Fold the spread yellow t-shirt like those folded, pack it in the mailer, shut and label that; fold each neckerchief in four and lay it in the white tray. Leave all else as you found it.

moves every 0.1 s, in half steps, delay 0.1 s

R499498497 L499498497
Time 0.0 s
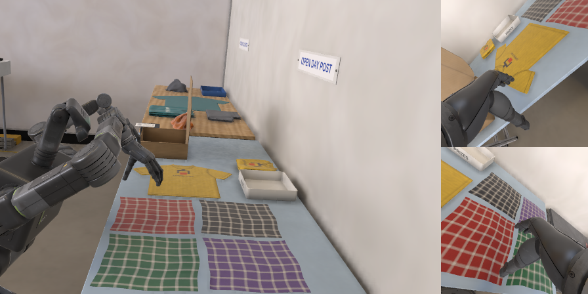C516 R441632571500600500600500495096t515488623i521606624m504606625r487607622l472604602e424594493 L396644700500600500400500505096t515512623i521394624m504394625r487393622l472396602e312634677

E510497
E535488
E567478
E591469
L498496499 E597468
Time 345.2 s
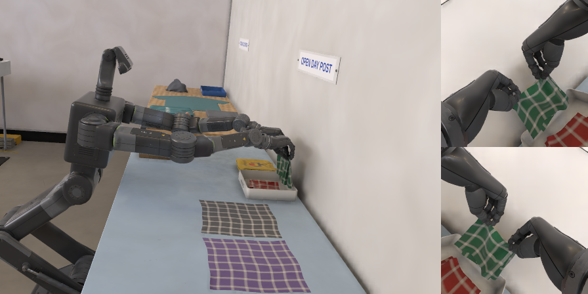C516 R580628663556579526570439536000t515541625i522554627m503557625r487547622l472549609e470609599 L578628686560579486424561522000t518452622i523442626m504450623r487452621l472450609e458619725

hold
hold
hold
hold
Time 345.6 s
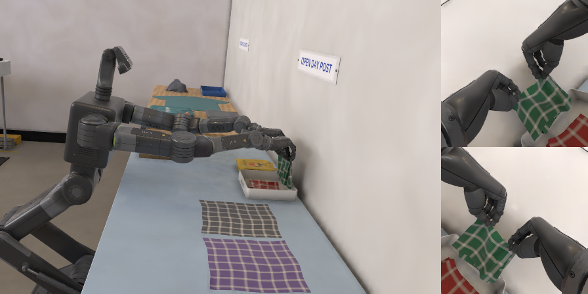C516 R581628663557578526570438536000t515541625i522554627m503557625r487547622l472549609e470609600 L578628686561578486425562522000t518452622i523442626m504450623r487452621l472450609e458619724

hold
hold
R494498498
hold
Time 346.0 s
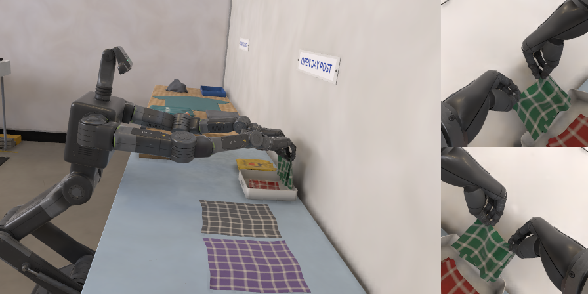C516 R581628663557578526570438536000t515541625i522554627m503557625r487547622l472549609e470609601 L578629686561578486425562522000t518452622i523442626m504450623r487452621l472450609e458619724

hold
hold
hold
hold
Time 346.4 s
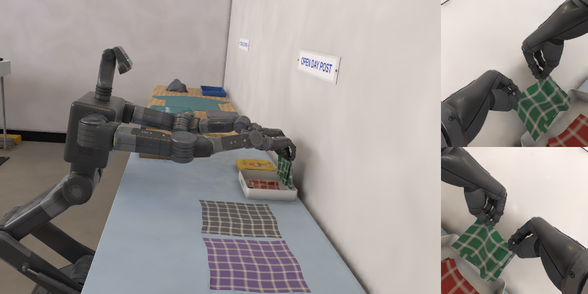C516 R581628663557578526570438536000t515541625i522554627m503557625r487547622l472549609e470609600 L578629686561578486425562522000t518452622i523442626m504450623r487452621l472450609e458619724

R496500498 L496498502
R496508498 L498508500
R498520496 L498518500
R494532496500500502500 L496532500500500502500
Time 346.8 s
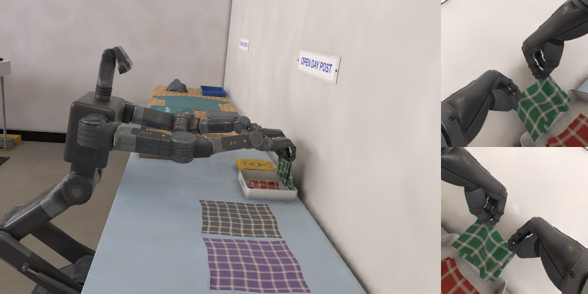C516 R581630663557578526570438536000t515541625i522554627m503557625r487547622l472549609e470610601 L579630686561578486425562522000t518452622i523442626m504450623r487452621l472450609e458619724

R490536495500500504500e500510496 L490538499500500506500
R478538494499500508500 L480542499499500508500
R470536496499500510500 L472536500499500510500e492522522
R464534495499500512500 L466534500499500512500e490520523
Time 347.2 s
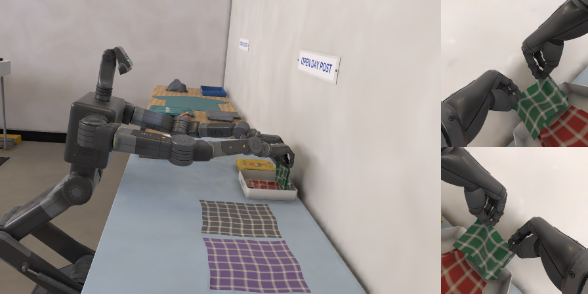C516 R579637662554580526572440536000t515541625i522554627m503557625r487547622l472549609e470612599 L577637685558580485423560522000t518452622i523442626m504450623r487452621l472450609e457622724

R462534495497500514500 L464532499499498514500e490518521
R462532495497500514500 L464534499499500514500
R462534495499500516500 L464534499499500516500
R462532495499500516500 L464530499499500516500
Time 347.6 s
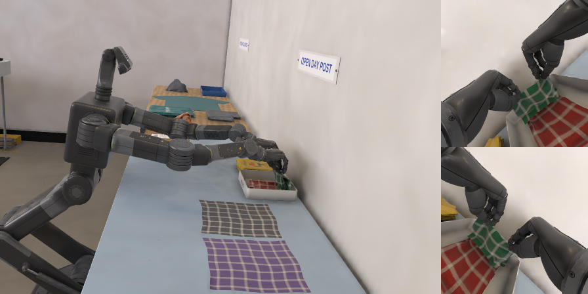C516 R572644662547585524577447537000t515541625i522554627m503557625r487547622l472549609e469615593 L570644684551585485418553521000t518452622i523442626m504450623r487452621l472450609e455627729

R462530495499500518500 L462530499499500518500
R462528495499500518500 L462528499499500518500
R462528495499500520500 L462528499499500520500
R462528495499500520500 L462530499499500520500
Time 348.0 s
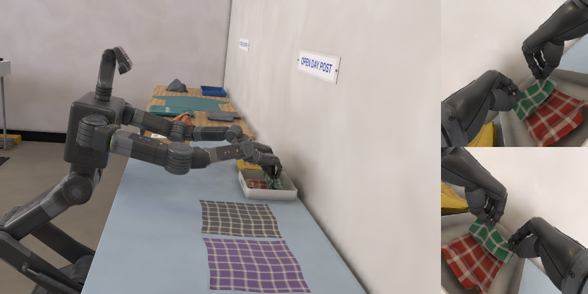C516 R565651661537590524582457537000t515541625i522554627m503557625r487547622l472549609e468617589 L563650684540590484412543521000t518452622i523442626m504450623r487452621l472450609e454630733

R462528495499500520500 L464528499499500520500
R462530495499500520500 L462528499499500520500
R462528495497500520500 L462528499499500520500
R462528495497500520500 L462528499499500520500
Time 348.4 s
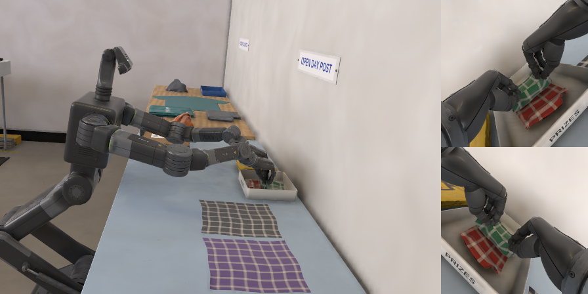C516 R558657660524594523587468538000t515541625i522554627m503557625r487547622l472549609e467618586 L556657683528594483407532520000t518452622i523442626m504450623r487452621l472450609e452632735

R462528495499500520500 L464526499499500518500
R468522496499500516500 L470520500499500514500
R476514496499500510500 L478516500499500512500
R486506497500500506500 L486508501
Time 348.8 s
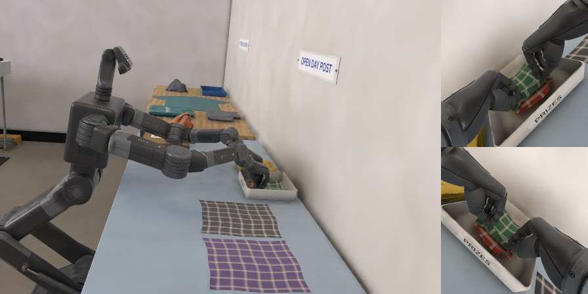C516 R552662660514597522590479538000t515541625i522554627m503557625r487547622l472549609e467619584 L549662682518597482404522520000t518452621i523442626m504450623r487452621l472450609e451634736

hold
hold
L498498502
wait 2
Rt504529486i497480491m501493496r500502500l500502500 Lt500482490i496519492m501503498r500498500l500498500
Rt502514493i499491496m501498498r500507500l499506500 Lt499496497i497510496m500497500r500493501l500494500
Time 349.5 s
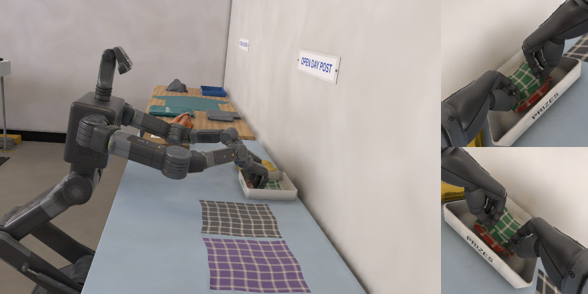C516 R551663660512597522590480538000t515541625i522554627m503557625r487547622l472549609e467619584 L548663682516597481404519520000t518452621i523442626m504450623r487452621l472450609e451634736

Rt500497498i498504498m501504499r500510500l499513501 Lt498511502i499500498m500491501r500489501l499488501
Rt499490500i498511500m500505500r500514501l500511500 Lt498517503i500496499m500489502r500487500l501491500
Rt500488501i498509499m500505501r500509500 Lt498517503m500491501l500492500
Rt500491501m500502501r500505500l501505499 Lt499510502m500496501r500496500l500495500
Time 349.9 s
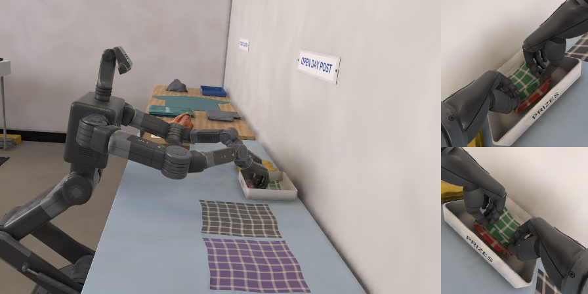C516 R551663659512597522590481538005t515539623i521558625m504560625r487557622l471560610e467619584 L548663683516597482404519520004t516461623i521441625m504441624r487441622l472440610e451634737

Rt500497500i500500499 Lt500503500i500499500r500499500l500497500
R498498502 Lt500499500
Rt500501500 Lt500499500
hold
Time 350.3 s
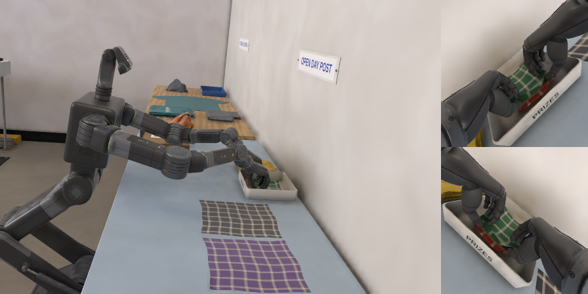C516 R551663659512597522590481538017t515531624i521563625m504562626r487562622l472565609e467619584 L548663683516597481404519520017t515469624i521438625m504437625r487437622l473435609e451634737

hold
hold
R496498500500500502500 L496496500500500504500
R492496499497500508500 L494496500499500510500
R488494499497500516500 L490494499499500516500
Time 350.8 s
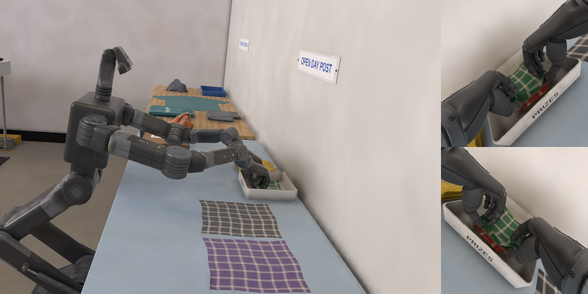C516 R551663659511597521591482538016t515531624i521563625m504562626r487562622l472565609e467619584 L548663683514597481404518520017t515469624i521438625m504437625r487437622l473435609e451634736

R484488499498500522500 L484490499499500520500
R484486499498500524500e507478521 L482484499498500522500
R484480501499500520500 L484480499499500520500
R484478499499500514500 L486478499499500514500
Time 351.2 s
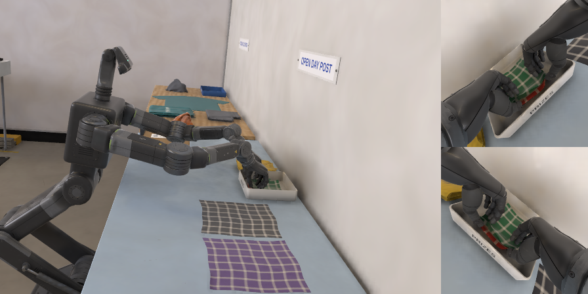C516 R547661659496598520592496538016t515531624i521563625m504562626r487562622l472565609e468616587 L545661682500598480402504520017t515469624i521438625m504437625r487437622l473435609e453631734

R486476499 L488478499
R488476499500500500500 L488476499500500500500
R490474499 L490474499
R492472499500500496500 L492472501500500496500
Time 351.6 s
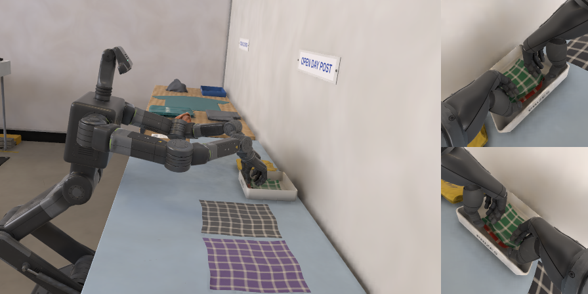C516 R545657659493598519592499538016t515531624i521563625m504562626r487562622l472565609e468613587 L543657682497598480402501520017t515469624i521438625m504437625r487437622l473435609e454628734

R494470500 L494472502
R494474500 L494474502
R496478500500500498500 L496478500500500498500
R494482494498498498500 L490480503
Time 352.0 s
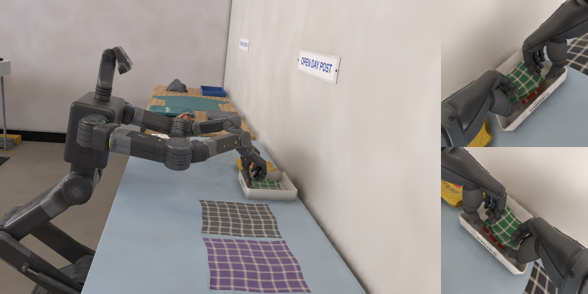C516 R544652659494598520592498538016t515531624i521563625m504562626r487562622l472565609e468611585 L542652682498598480402502520017t515469624i521438625m504437625r487437622l473435609e454627735

R489478485496496498500 L481478513504504498500
R482468475494492500500 L468468524506508500500
R475458464492488499500 L456460533508512501500e489484543
R471452456492486499500 L447454536508512501500
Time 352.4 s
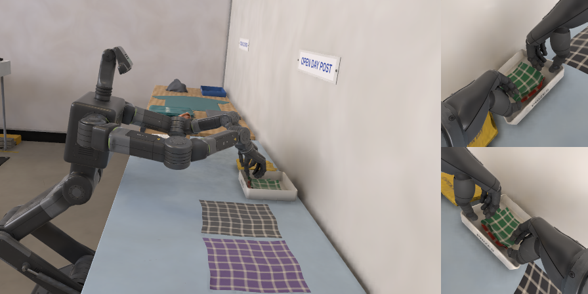C516 R542647655495598517591498542016t515531624i521563625m504562626r487562622l472565609e467609582 L538647685498598483403502523017t515469624i521438625m504437625r487437622l473435609e453626739

R469452454492486497500 L447452538510512501500
R473456458492488497500 L453456535508512501500
R478468468492492499500 L464466527506510500500
R487480481 L477482516504506500500
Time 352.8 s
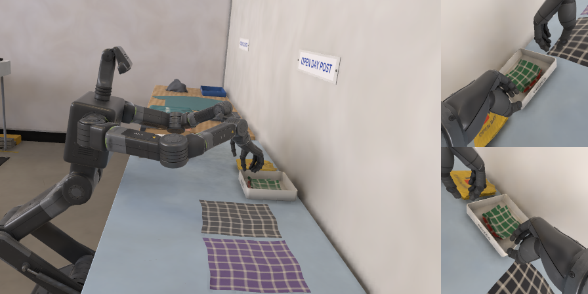C516 R537639646495599511587499550016t515531624i521562625m504562626r487562622l472565609e465605573 L528639692497599489405501531017t515469624i521438625m504437625r487437622l473435609e450623748

R492490493498498500500 L489490507
R496496498 L496496502
hold
hold
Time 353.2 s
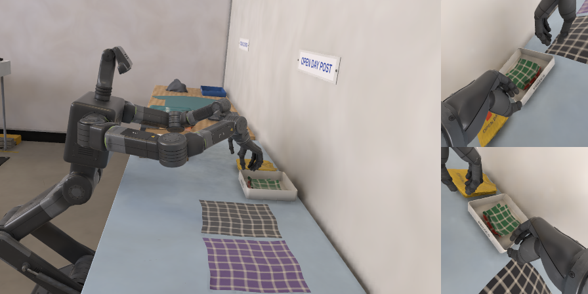C516 R536637644495599509586500551016t515531624i521562625m504562626r487562622l472565609e464604571 L526637694497599490406500533017t515469624i521438625m504437625r487437622l473435609e449622751

B500499500
B500493500
B500481500
B500467501
B499455501
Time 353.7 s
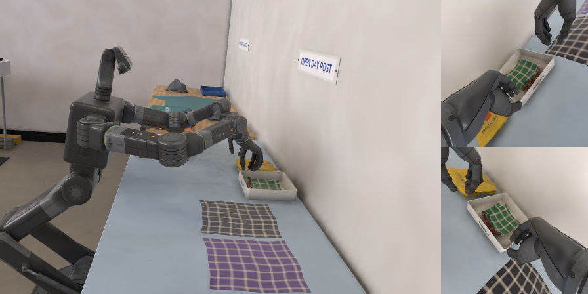C516 R536637643495600508586500551016t515531624i521562625m504562626r487562622l472565609e464604568 L527637692497599489406501533017t515469624i521438625m504437625r487437622l473435609e449622748

B499445500
B499439500
B500437501
B500438501
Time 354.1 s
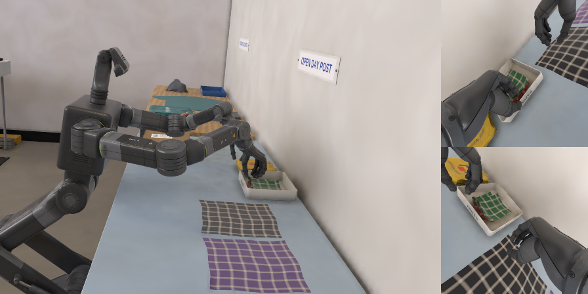C516 R538637620495599509586500551016t515531624i521562625m504562626r487562622l472565609e466604547 L528637669497599490406500533017t515469624i521438625m504437625r487437622l473435609e451622727

B500442501
B499450500
B499460500
B499473500
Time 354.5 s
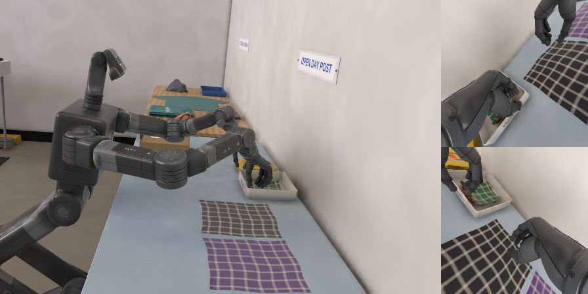C516 R540637597495599509586500551016t515531624i521562625m504562626r487562622l472565609e468604524 L530637646497599490405500532017t515469624i521438625m504437625r487437622l473435609e452622703

B500488500
hold
hold
hold
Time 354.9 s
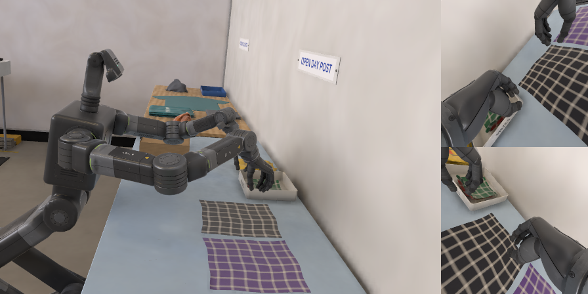C516 R540637590495599509586500551016t515531624i521562625m504562626r487562622l472565609e469604517 L531637639497599490405500533017t515469624i521438625m504437625r487437622l473435609e452622696

hold
hold
R498498498
hold
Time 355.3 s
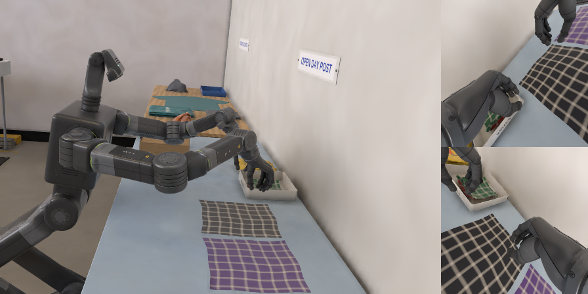C516 R541637590495599509586500551016t515531624i521562625m504562626r487562622l472565609e469604517 L531637639497599490405500532017t515469624i521438625m504437625r487437622l473435609e453622696

hold
hold
hold
R498498500500496500500t500495500i500505500m500505499r500506500l500505500 L488498495500506500500t500504500i500496500m500496500r500495500l500495500
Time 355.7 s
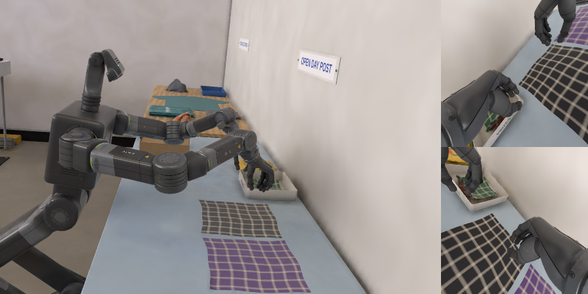C516 R541637590495599509586500551016t515531624i521562625m504562626r487562622l472565609e469604517 L531637639497599490405500532017t515469624i521438625m504437625r487437622l473435609e453622696

R498500500500490500500t500489500i500510500m500511499r500510500l500511500 L477500490502514498500t500510500i500490500m500490500r500490500l500490500
R498502502498484498500t500486500i500514500m500514500r501510500l500513500 L465504483502522498500t500514500i500486500m500486500r500486500l500487500
R498504502498482498500r500510500l500510500 L459506479502528498500l500490500
R496504504498480498500 L458508475502530498500
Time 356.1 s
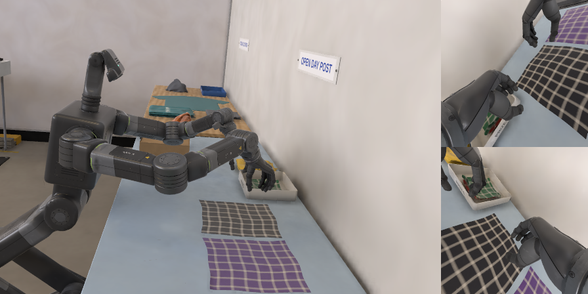C516 R541638590495600508582500557040t515519624i521575625m504575625r488573622l472577609e469605517 L526638637497600491409501542040t515480625i521426625m504425626r487425622l472424610e452623697

R498506502498480498500 L458508473502532498500
R498504502498480498500 L460512469502532498500
R498506502498480498500 L460514467502532498500
R496504504498480500500 L463514465502530498500
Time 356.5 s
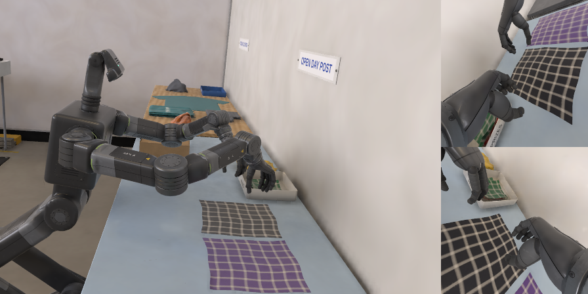C516 R541639591495600506573499568046t515516624i521578625m504577625r487578622l472580609e469606518 L518640631497600494421501561046t515484624i521423625m504422626r487422622l472421609e450626698

R498506502498480500500 L463514465502530500500
R498504502498478498500 L465516463502532498500
R498506502498478498500 L467518463502532498500
R498506504498480498500 L469518462502530498500
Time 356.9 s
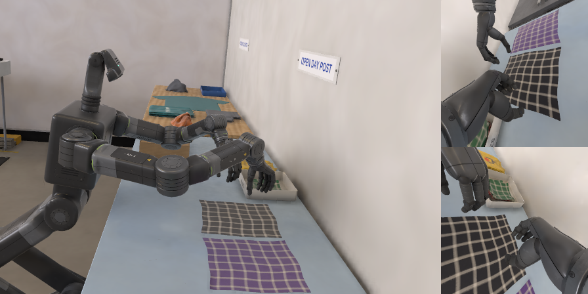C516 R540641591495600504562500578046t515516624i521578625m504577625r487578622l472580609e470608520 L512644624497600496436501577046t515484624i521423625m504422626r487422622l472421609e450628697

R496506504498480498500 L471518462502530498500
R496508502498476498500 L471520456502530498500
R496506502500472498500 L472522452502530498500
R498508504500470498500 L470522442500530498500
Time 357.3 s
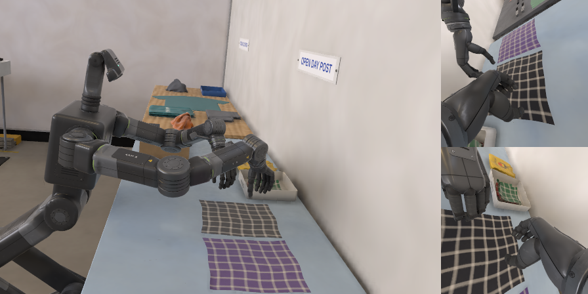C516 R540643591496600502549500587046t515516624i521578625m504577625r487578622l472580609e471609523 L506648616497600498453500588046t515484624i521423625m504422626r487422622l472421609e451631693

R498508504498470496500 L471524436500530498500
R498508504498470496500 L473528432500530498500
R496508504498468496500 L475532434500530498500
R496508504500468498500 L480534442500528498500
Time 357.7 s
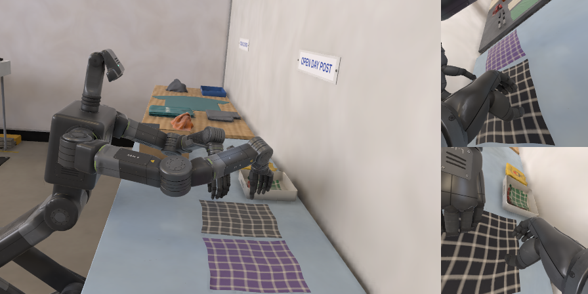C516 R540645592498600501530500595046t515516624i521578625m504577625r487578622l472580609e472610527 L501654603499600500473500596046t515484624i521423625m504422626r487422622l472421609e454634685

R496508504498470498500 L483538455500528498500
R498506504498472498500 L488544471500524498500
R498504502498472496500 L491552485500520498500
R496502502500478498500 L496550496
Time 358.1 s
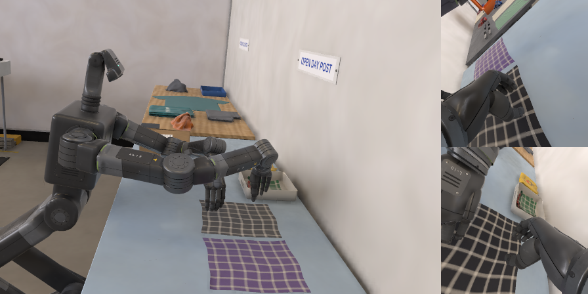C516 R540647592499600500509500600046t515516624i521578625m504577625r487578622l472580609e473610534 L499663595499600500491500600046t515484624i521423625m504422626r487422622l472421609e455637677

R496500502500486500500 L498540500
R498498502500494500500 L498522502
L498508502
hold
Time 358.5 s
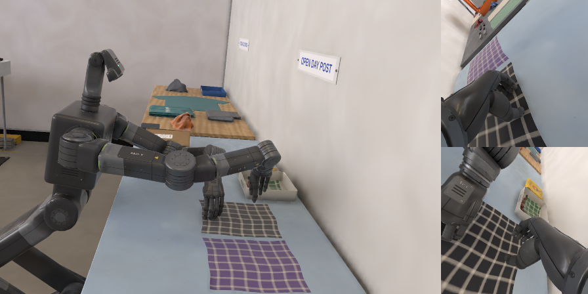C516 R540647593500600500500500600046t515516624i521578625m504577625r487578622l472580609e474609538 L499669594500600500494500600046t515484624i521423625m504422625r487422622l472421609e454641676

hold
Lt500495500i500502500m500503500r500503500l500502500
Lt500493500i500505500m500505500r500505500l500504500
Lm500505500r500505500
Lt500495500i500505500m500505500r500505500l500504500
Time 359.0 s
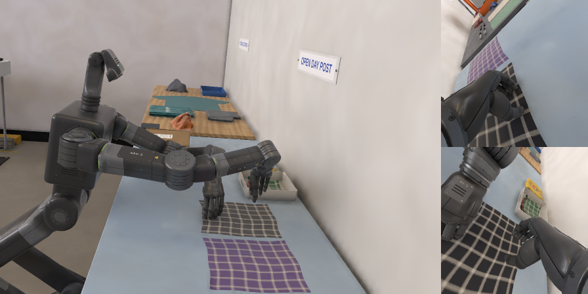C516 R540647593500600500500500600046t515516624i521578625m504577625r487578622l472580609e474609538 L499669594500600500493500600041t515481625i521425625m504425625r487425622l472423609e453641676

Lt500495500i500504500m500505500r500505500l500504500
Lt500495500i500504500m500505500r500505500l500504500
Lt500495500i500504500m500505500r500505500l500505500
Lt500494500i500504500m500505500r500505500l500505500
